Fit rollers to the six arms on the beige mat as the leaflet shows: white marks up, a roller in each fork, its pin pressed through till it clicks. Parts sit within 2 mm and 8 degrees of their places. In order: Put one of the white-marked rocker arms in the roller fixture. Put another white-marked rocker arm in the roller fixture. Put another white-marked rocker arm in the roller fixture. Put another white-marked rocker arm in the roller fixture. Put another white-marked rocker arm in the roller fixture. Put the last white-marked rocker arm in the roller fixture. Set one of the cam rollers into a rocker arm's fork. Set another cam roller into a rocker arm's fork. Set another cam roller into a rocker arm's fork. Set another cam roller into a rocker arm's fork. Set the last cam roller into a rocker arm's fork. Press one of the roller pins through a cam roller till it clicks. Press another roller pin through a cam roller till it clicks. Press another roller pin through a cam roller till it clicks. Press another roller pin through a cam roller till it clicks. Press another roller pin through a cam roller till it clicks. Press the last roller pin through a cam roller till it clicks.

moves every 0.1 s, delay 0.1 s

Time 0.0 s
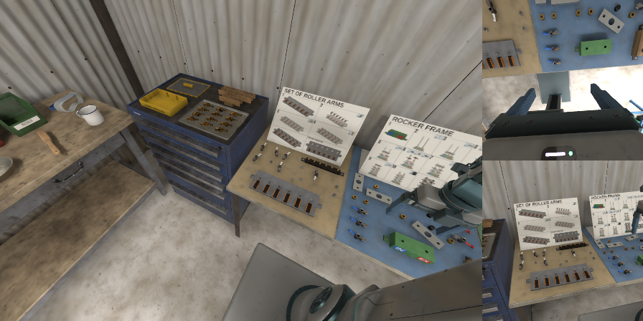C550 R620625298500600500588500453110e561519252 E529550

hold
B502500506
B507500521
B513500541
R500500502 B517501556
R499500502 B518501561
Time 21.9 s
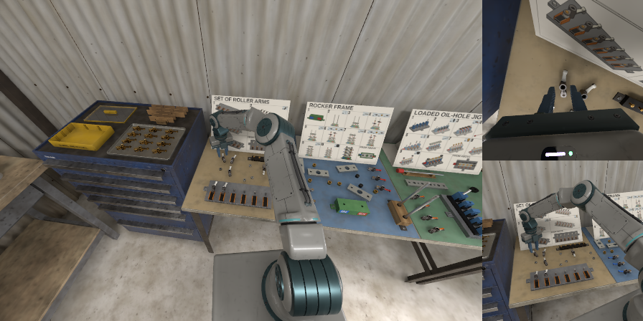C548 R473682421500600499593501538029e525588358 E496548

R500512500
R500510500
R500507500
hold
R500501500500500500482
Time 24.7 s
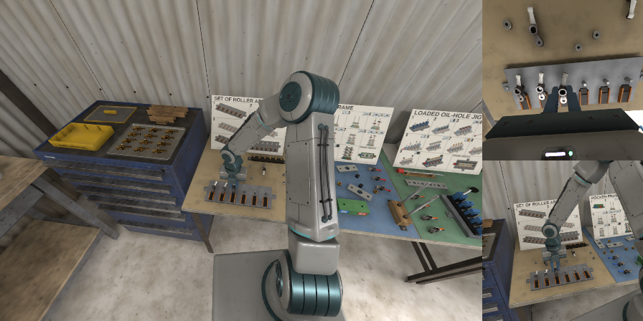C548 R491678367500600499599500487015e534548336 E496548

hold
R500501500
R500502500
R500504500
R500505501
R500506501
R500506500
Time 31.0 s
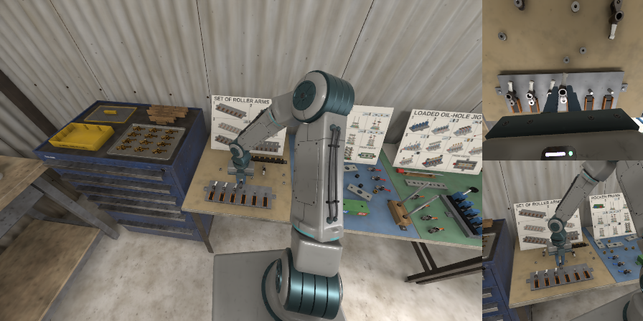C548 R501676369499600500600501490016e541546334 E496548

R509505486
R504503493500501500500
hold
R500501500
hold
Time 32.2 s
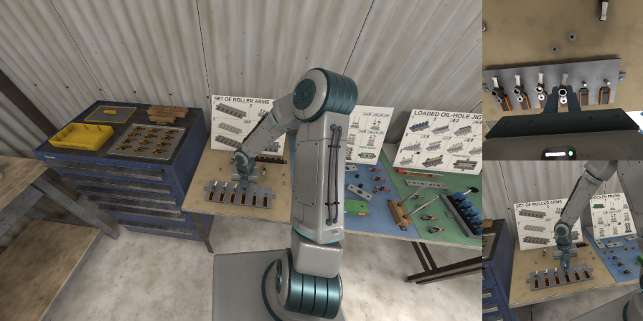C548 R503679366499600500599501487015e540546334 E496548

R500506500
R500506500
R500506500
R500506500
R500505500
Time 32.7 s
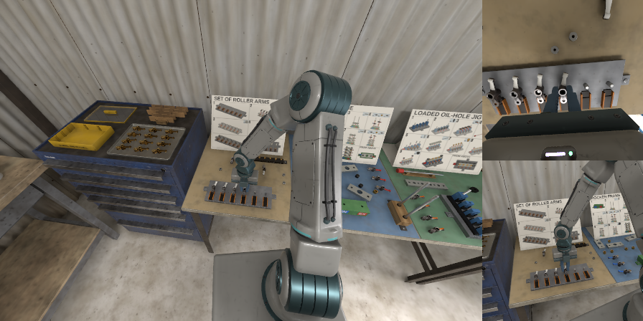C548 R503682365499600500599501487015e539548336 E496548

hold
R500501500
hold
hold
R500500500
hold
hold
hold
R500500500500500500510
R500501500
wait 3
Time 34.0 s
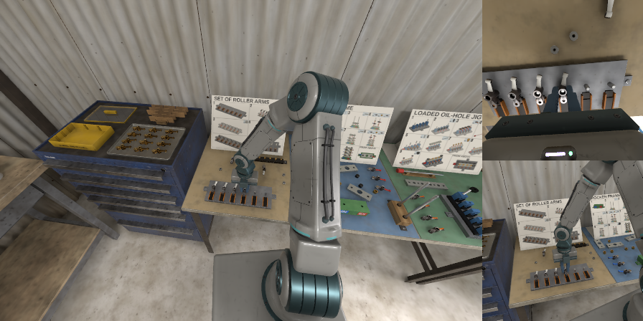C548 R503683366499600500599500488015e538548336 E496548

hold
R500499500
R500494501
R499490505500501500500
R495486515500502500500
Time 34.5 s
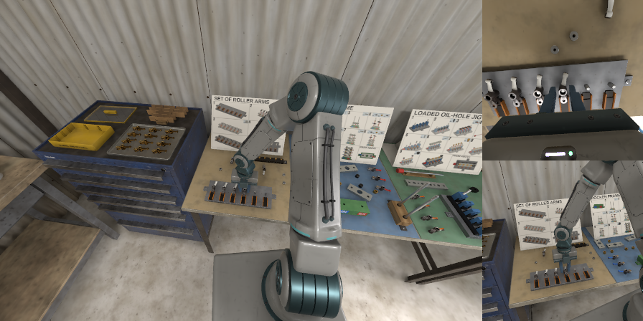C548 R503682366500600500599500487025e539547335 E496548

R491486529500502500504
R486491547500503500500
R482496559500505500500
R480499565500505500500e495534528
R481500566500505500500e493538529
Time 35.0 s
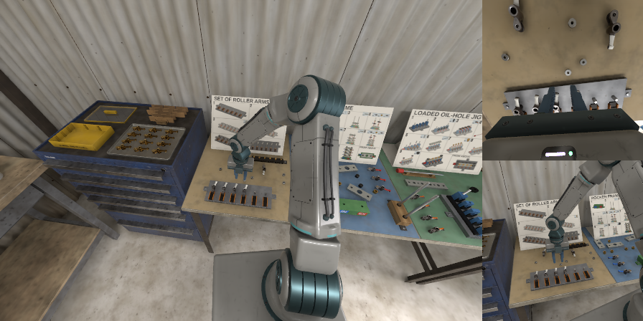C548 R497677386500600499598500481029e539556343 E496548

R482501563500505500500e489540527
R483503557500505500500
R485505546
R490507534501502501500
R494507520501502501500
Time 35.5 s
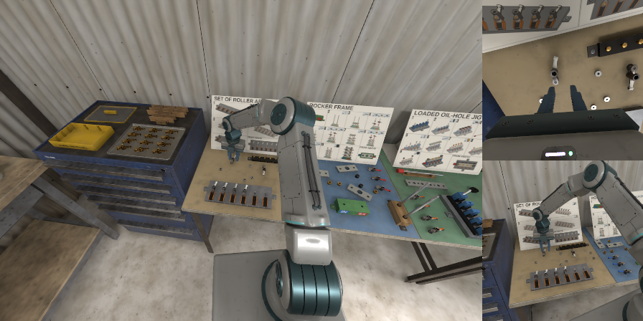C548 R488679415500600498597500475029e532575354 E496548

R497506511
hold
R500501502
hold
hold
hold
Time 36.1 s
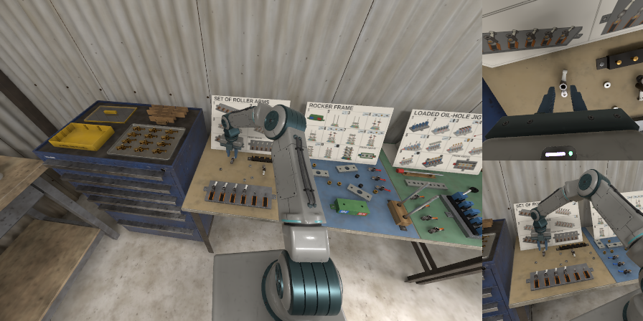C548 R487681419499600499596501473029e531578356 E496548

R501503500500498500500
R501507500500496500500
R501511500
R501512500500498500500
R501510500
R500506500
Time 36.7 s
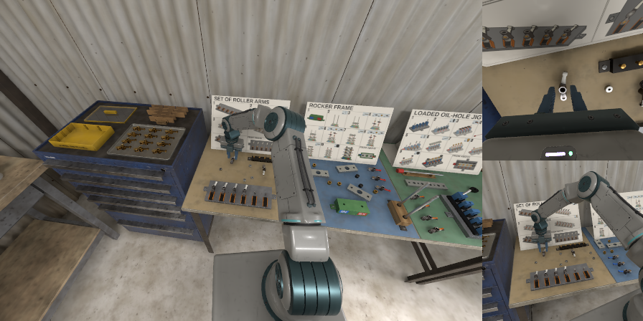C548 R487685419499600499597501477029e531581357 E496548

hold
R500501500500500500482
hold
hold
hold
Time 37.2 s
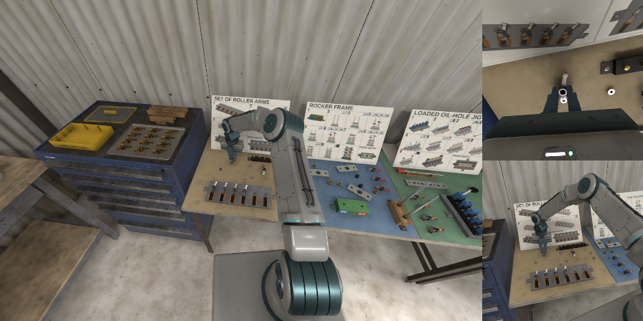C548 R487686419499600499597501477016e531582357 E496548

R500499500
R500494499
R502487497
R507477486
R514472473500499500500
R523477455500497500500e525454476
R530488441500496499500e528454472
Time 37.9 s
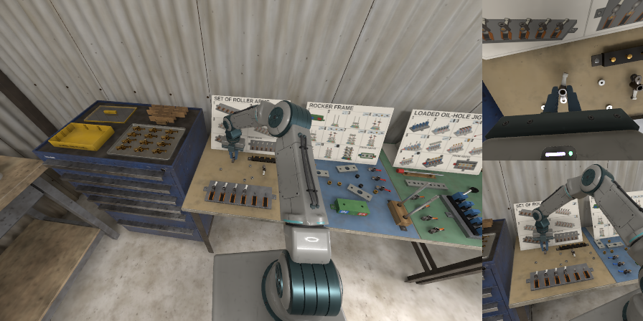C548 R491677412499600500598501478016e537567350 E496548

R534497433500496499500
R535499431499497500500
R534501432499497500500
R532502437499497500500
R525504449499497500500
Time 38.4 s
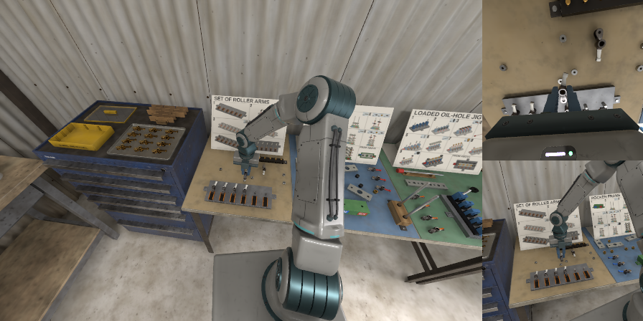C548 R508675378499600500599501484016e546547334 E496548

R519506462499498500490e506488486
R512506477e504495494
R507505487500499499500e501498498
R503503495e499500500
Re499500500
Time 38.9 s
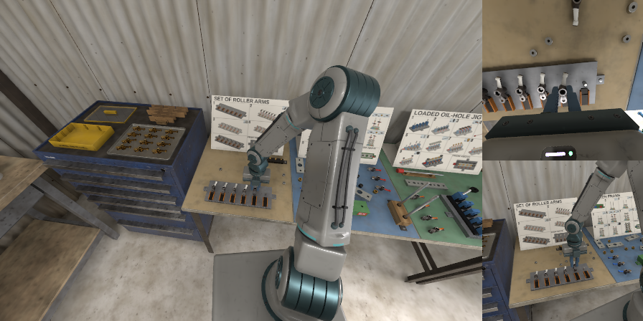C548 R516678364500600500599500487015e547543330 E496548

hold
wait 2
R500501500
R500502501
R500504501
R500505501
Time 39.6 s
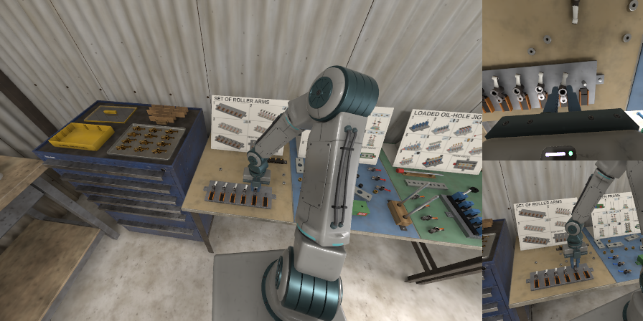C548 R516678364500600500599500487015e547544331 E496548

R500506500
R500506500
R500506500
R500506500
R500505500
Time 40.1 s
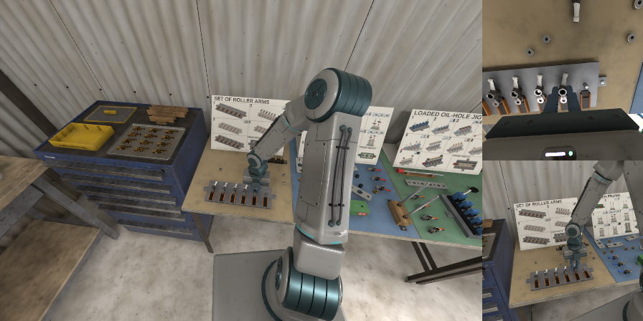C548 R516681364500600499599500487015e546546333 E496548

R501504500
hold
hold
R500500500
hold
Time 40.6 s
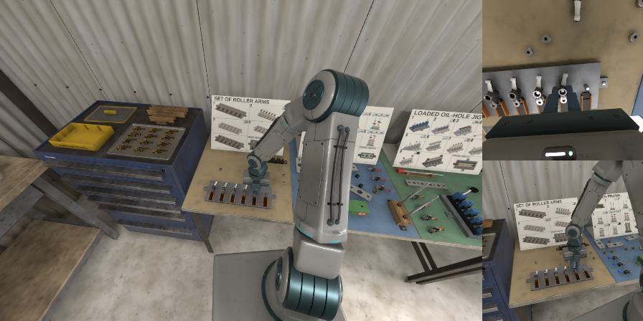C548 R516683364500600499599500487015e546546334 E496548

hold
hold
R500500500500500500510
R500501500
hold
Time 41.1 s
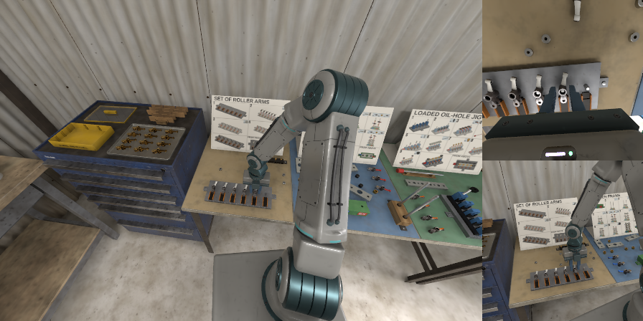C548 R516683364500600499599500487025e546546334 E496548

hold
R500499500
R500495500500501501500
R501490502500504501500
R503486505500512500500
R504486510500522500504
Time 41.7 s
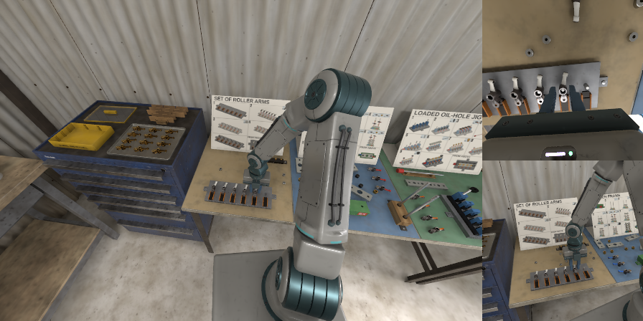C548 R516680364499600500599501483025e547544331 E496548

R505491515500536500500
R507496520500545500500
R508500522500550500500e491503505
R508500523500552500500e492505506
R509500523500553500500
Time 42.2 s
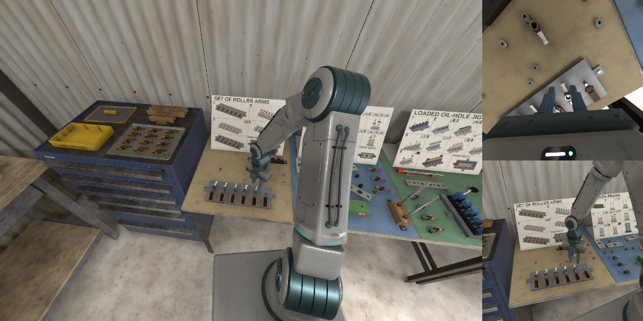C548 R519677373499600500564500423029e543544332 E496548

R508499523500553500500
R508500522500552500500
R509500523500552500500
R509500523500552500500
R509499523500553500500e488508508
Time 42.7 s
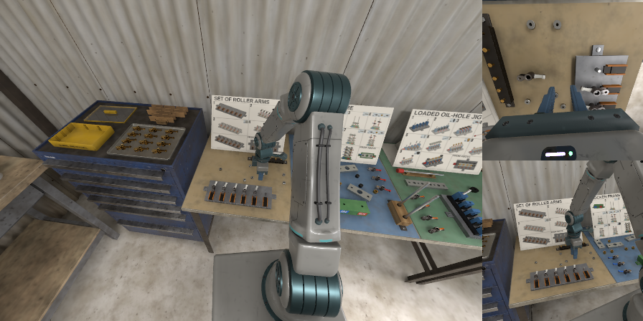C548 R524677385500600499476499403029e536547335 E496548

R508500523500552500500e488508508
R509500522499552500500e487510509
R508501521499549499500
R507503519500544499500e478512508
R505506515500535500500e474512508
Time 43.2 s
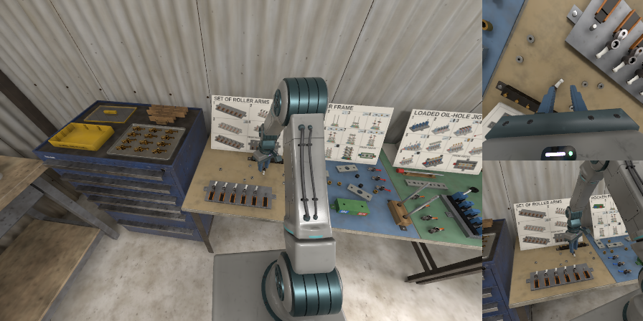C548 R528677397500600499409499459029e528552340 E496548

R503507511500526500500e476512507
R502507507500516500500e483510505
R502506504500509500500e489507503
Re493504502
hold
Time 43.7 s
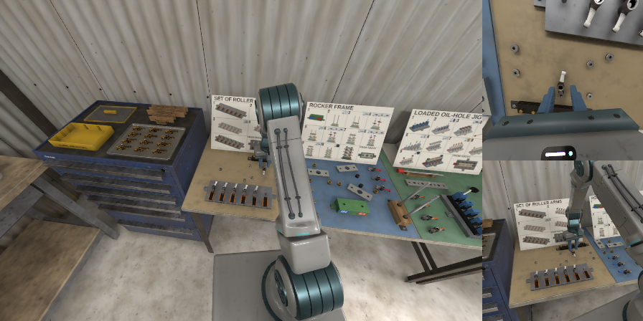C548 R530680401499600499400499493029e520557342 E496548

hold
R500500500
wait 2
R502503500500501500500
R503507501500503500500e494506503
R503511501e492509505
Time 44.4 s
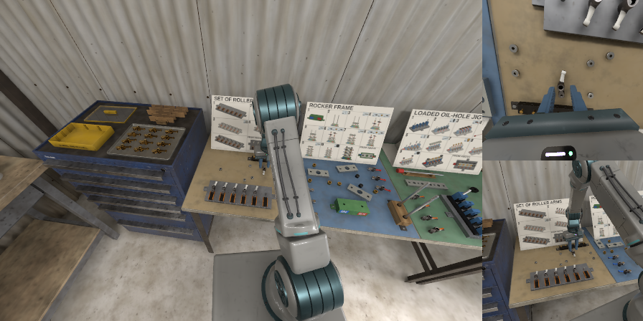C548 R530681401499600499400499493029e519558343 E496548

R501511501e493509505
R501509500
R500506500
R499503500
R500501500500501500482
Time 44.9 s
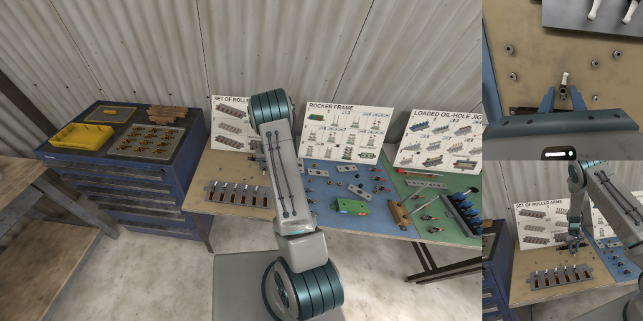C548 R531686401500600499400499495029e517561345 E496548

hold
R500500500
hold
R500499500
R500494499500499500500
R500487498500497500500
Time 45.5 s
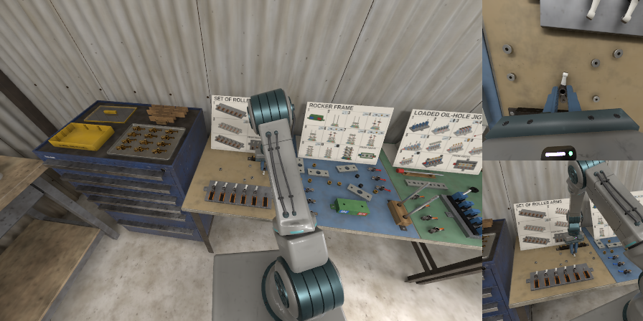C548 R531686401500600499400499496016e517561344 E496548

R500477495501489500500
R500473491501480500500
R500478484500467500500
R499488480500456500500
R498496477500450500500
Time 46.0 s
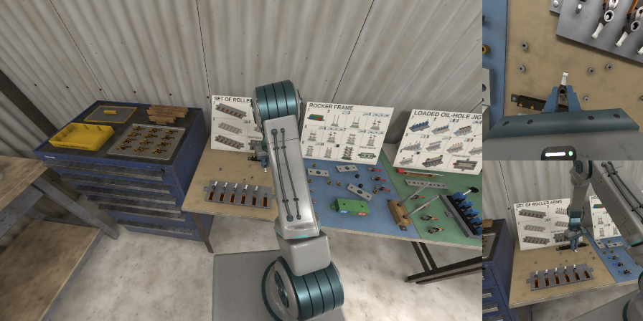C548 R530676397500600499408500461016e521551337 E496548

R499499476500448500500
R499500475500447500500e523487490
R499500476500447501500
R499500476500447501500
R498500475500447500500
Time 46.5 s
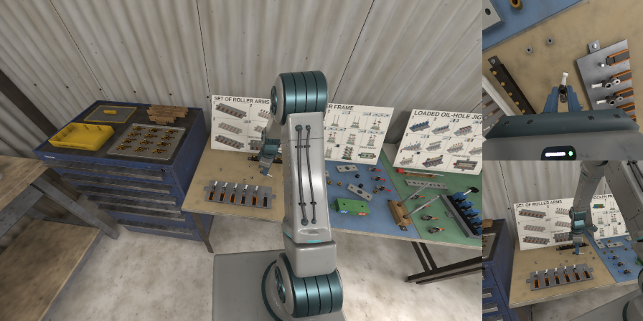C548 R530675384500600499476499403016e532544332 E496548

R498500475500447500500
R499500475500447501500
R499500476500447501500
R499500476500447500500
R498500477500449500500e517494492
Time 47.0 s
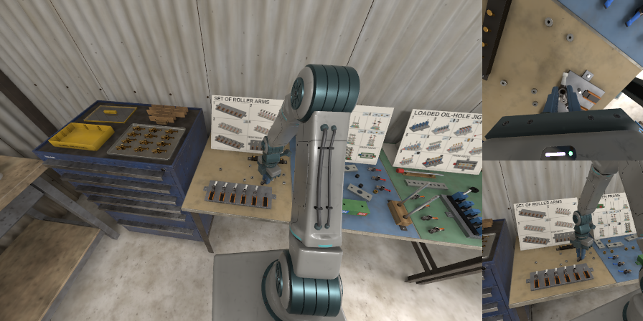C548 R529675372499600500564500424016e540540327 E496548

R499501479500454500500e516496494
R500504483500463500500e512499497
R499505487500472500490
R499505492500482500500
R500504496500490500500
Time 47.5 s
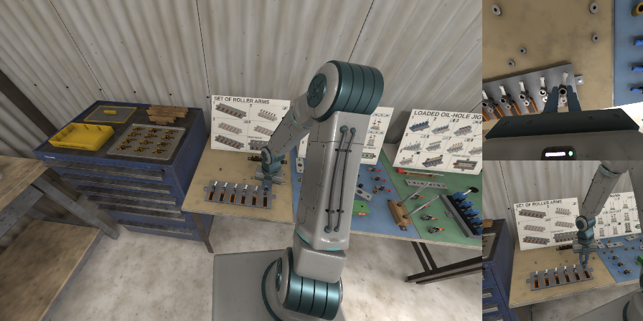C548 R528676363499600499598500481016e545539326 E496548

R500503498500496500500
hold
hold
R500500500500500500500
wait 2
R500501500
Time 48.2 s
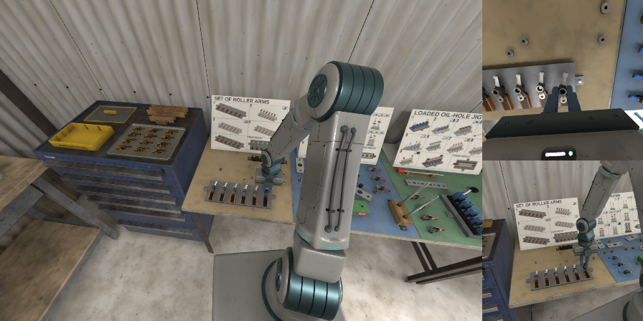C548 R528678362499600500599500487015e545540326 E496548

R501502500
R501504500
R501505500
R500506500
R500506501
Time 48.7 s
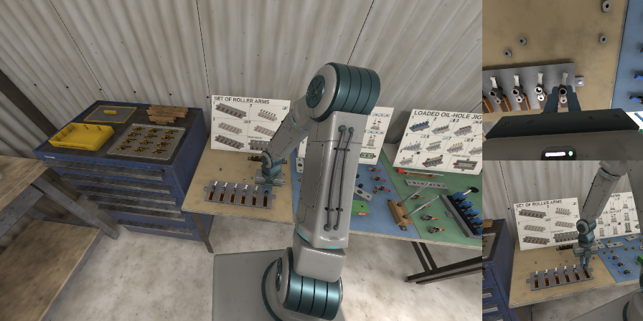C548 R528680362499600499599500487015e545541328 E496548

R500506500
R500506500
R500506500
hold
R500501500
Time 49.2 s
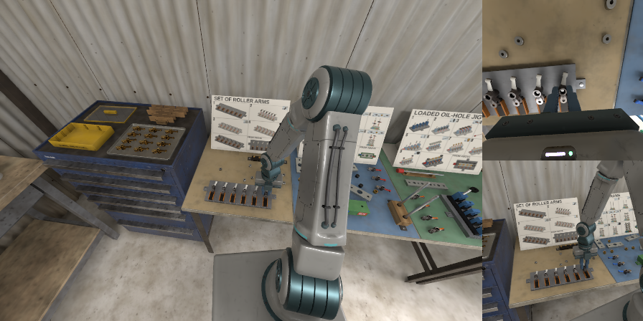C548 R528683362499600500599500487015e544543330 E496548

hold
hold
R500501500500500500510
hold
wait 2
R500498500
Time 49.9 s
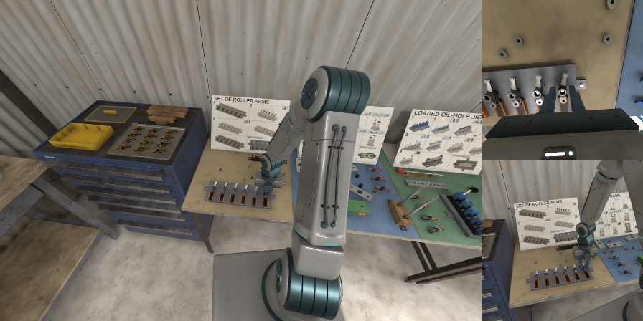C548 R528683362500600500599500487025e544543330 E496548

R501493500
R505489505
R513485514
R523487526500500500503
R534492539
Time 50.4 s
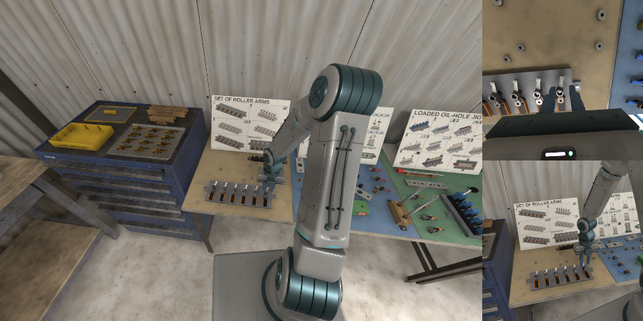C548 R533677368500600500599500487029e549541328 E496548

R541499547
R543503549
R538507543
R530512534
R521516524500500500500
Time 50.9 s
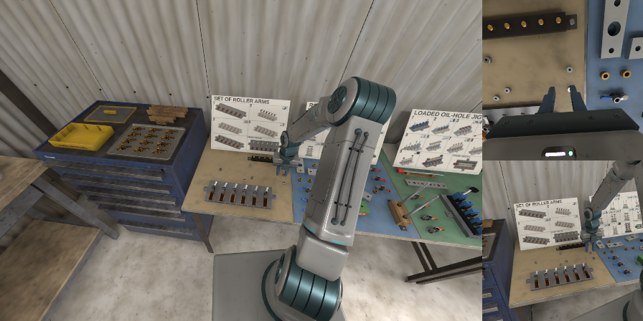C548 R552680390499600499599501487028e562552335 E496548

R513516515
R506512508e507512507
R502506503
hold
hold
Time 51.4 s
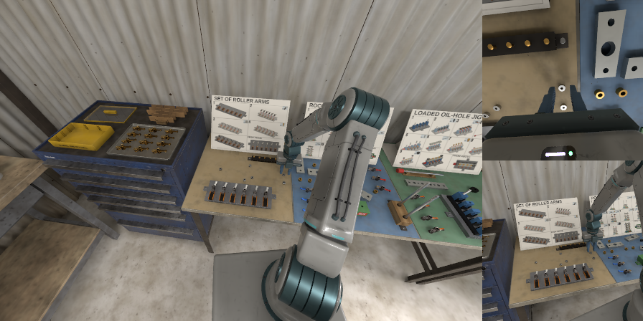C548 R555685394499600499599501487028e565558338 E496548

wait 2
R499502499
R498504499
R498506499
R499506500
R500506500
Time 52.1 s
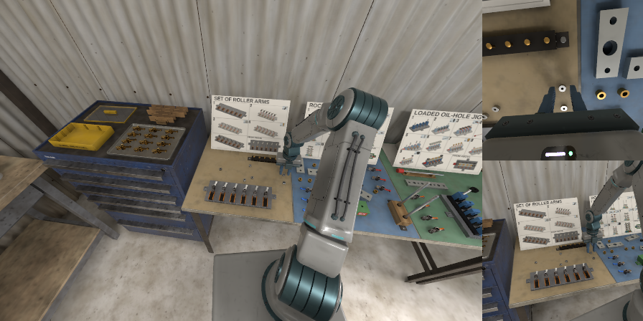C548 R555687394499600499599500487028e565559339 E496548

R500504500
hold
R500500500500500500482
R500500500
hold
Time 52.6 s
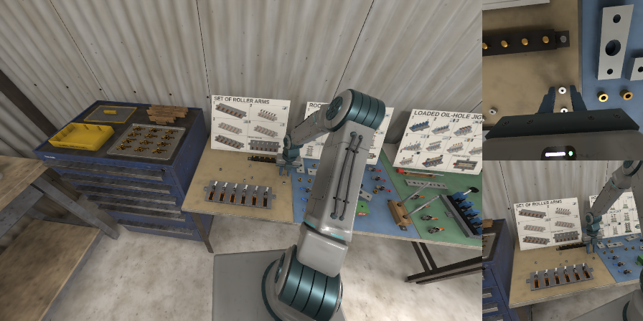C548 R555688394499600499599500487014e565560340 E496548

hold
R500499500
R499494499
R497487496
R491478486
R485474474
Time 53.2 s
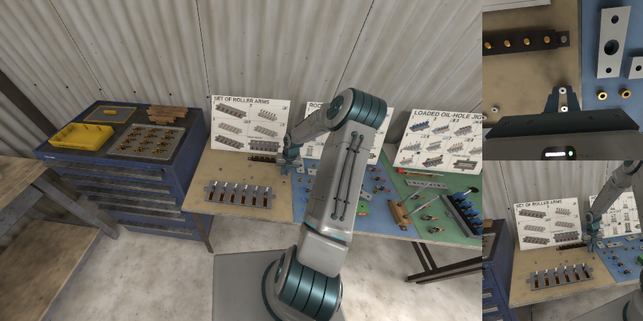C548 R554685393499600499599501487014e564555337 E496548

R476479460
R469490449
R464497443
R464500442
R466502444
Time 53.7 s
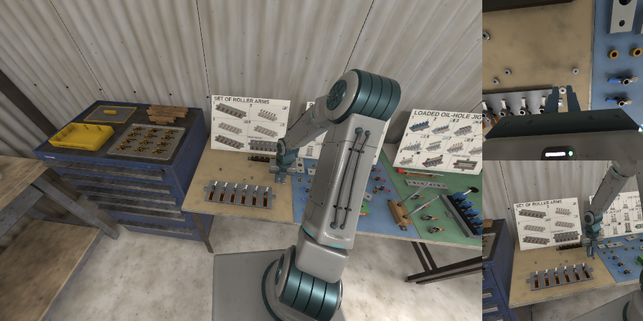C548 R540677370499600500599501487014e552541326 E496548

R469504448
R474507458
R480510469
R488511481
R494509490
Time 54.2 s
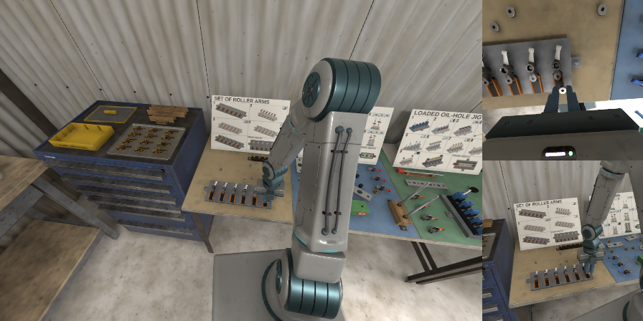C548 R527681348499600499599501487014e538538324 E496548

R497505495
R499502499
hold
hold
hold
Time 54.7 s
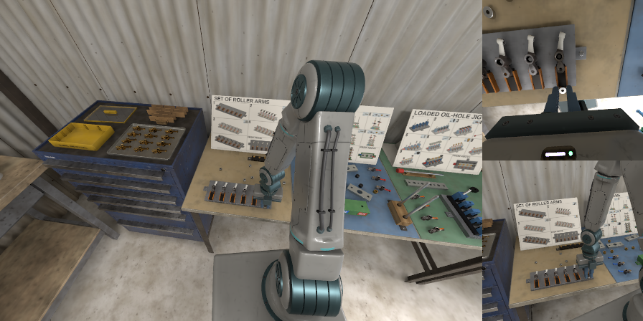C548 R526682346499600499599501487014e537538325 E496548

R501501503
R501501507
R502501511
R502501512
R501501509
